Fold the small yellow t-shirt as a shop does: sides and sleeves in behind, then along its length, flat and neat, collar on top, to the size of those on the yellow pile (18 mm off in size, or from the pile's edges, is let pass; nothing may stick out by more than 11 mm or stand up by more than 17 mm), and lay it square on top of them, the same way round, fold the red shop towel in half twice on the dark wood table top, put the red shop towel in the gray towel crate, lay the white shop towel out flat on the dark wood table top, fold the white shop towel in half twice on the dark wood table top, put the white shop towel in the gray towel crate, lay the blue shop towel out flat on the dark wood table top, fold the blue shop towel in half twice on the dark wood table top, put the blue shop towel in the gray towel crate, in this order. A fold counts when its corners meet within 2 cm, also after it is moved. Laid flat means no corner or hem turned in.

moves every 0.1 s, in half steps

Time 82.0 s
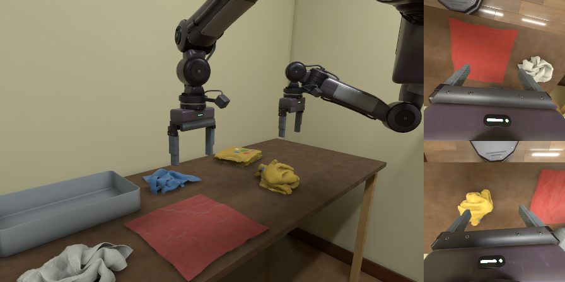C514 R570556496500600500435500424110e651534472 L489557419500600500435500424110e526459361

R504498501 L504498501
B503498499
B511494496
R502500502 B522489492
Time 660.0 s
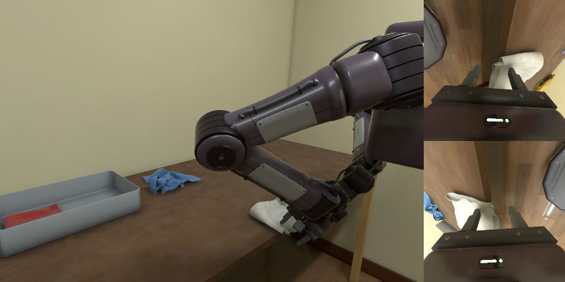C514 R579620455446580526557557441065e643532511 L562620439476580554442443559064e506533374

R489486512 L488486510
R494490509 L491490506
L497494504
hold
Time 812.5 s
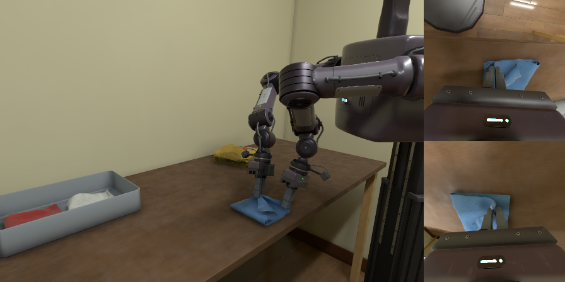C514 R544614486491595471568528568008e567514571 L564614468471595490432473432002e554509421

R499496494500500500510 L499498496500500502516
R497496493 L499498496500500500500
L499498496
R501498496 L499498496
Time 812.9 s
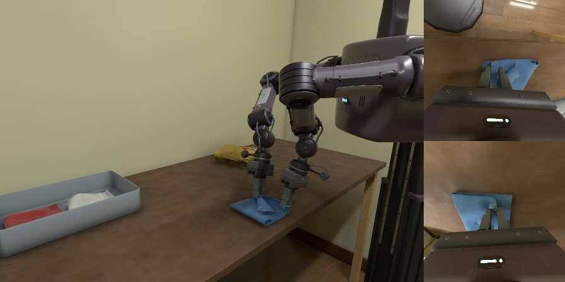C514 R543614485491595471568528568018e567514570 L563614468471595490432472432018e554508421

hold
L502498498
hold
hold
R504498501 L504498501
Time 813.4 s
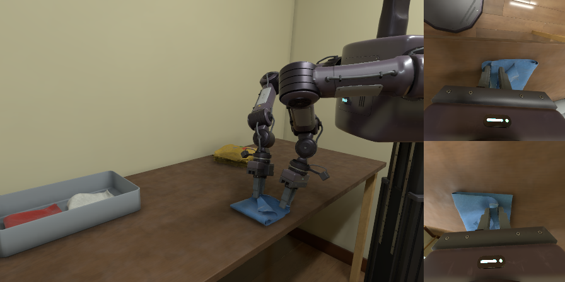C514 R543614485491595470568528568018e567514570 L563614468471595490432472432018e554508420

R506498503 L507498503
R511498508502500500500 L511498508
R516498511502500498500 L514498511502500498500
R517500516505500495500 L518500514505500495500
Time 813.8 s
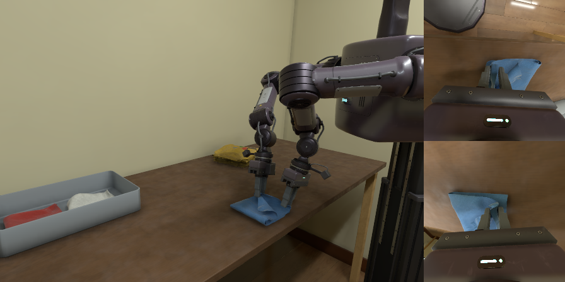C514 R545614487491595471568527568018e568513571 L565614469472595491432473432018e554509422

R519500518507500493500 L520502514507500493500
R521500518507500493500e495490495 L519502516507500493500
R523500519508500491500e494490497 L519500516507500493500
R523498519510500492500 L521498518510500492500
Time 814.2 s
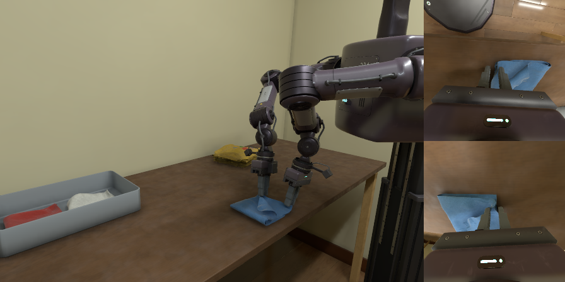C514 R549614491498597477570518569018e568512571 L569614474478597496431481430018e554510421

R523496519510500490500 L521494518510500490500e496514477
R516488511510500490500 L514488511510500490500
R507480505510500492503 L507482503510500492503
R504468501507500493500 L502468498507500493500
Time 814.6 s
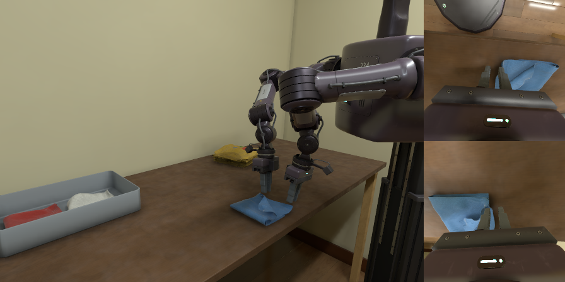C514 R552611494504599484571508570018e566510570 L571611476485599504430492429019e553511415

R502456498507500493504 L502456498507500493500
R502456498507500495500 L501458496505500495500
R501466496505500497500 L499466496505500497500
R501482496503500496500 L500480498
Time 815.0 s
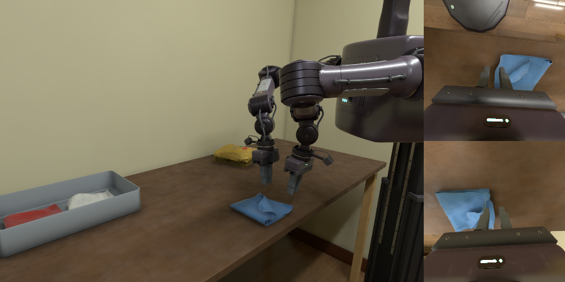C514 R552603494507599488571503571022e564507568 L571603476488599508429497429021e551507409

R500492498
hold
hold
hold
hold
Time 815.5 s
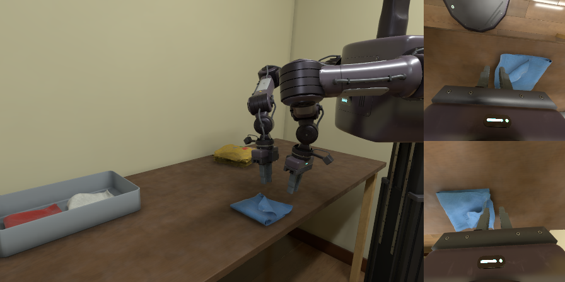C514 R552602494508599488571503571022e563507568 L571603476488599507429497429021e551507408

R505498507500504500500 L489494492500506498500
R504494519500510500500 L474490485499512496494
R506490530500518498500 L459488480499516496500
R507488538502522498500 L448488476499522496490e498472459
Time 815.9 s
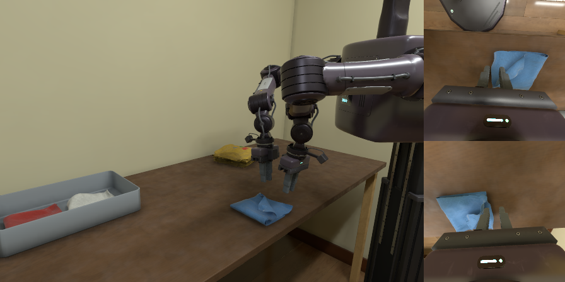C514 R552601498508599488576502565022e567506572 L565601473491599508424498435021e551505403

R506490542502524498500 L444490473499524496500
R507490540502524498503 L446492475497524495496
R507492538502526498500 L447496478496524497500
R507494536502528500504 L445502479496526501500
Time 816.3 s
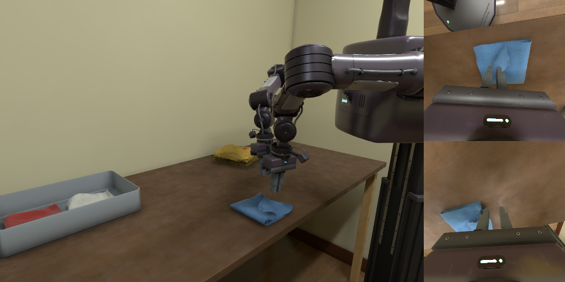C514 R553600506507599488586500552022e576505578 L554600469495600507415500448008e551500396

R508494534500530500500 L441510480493526503500
R508494534500530500503 L438516482493526503492
R506494532500530500500 L441520487493526503500e499492518
R506496530500530500500 L452524487493526503500
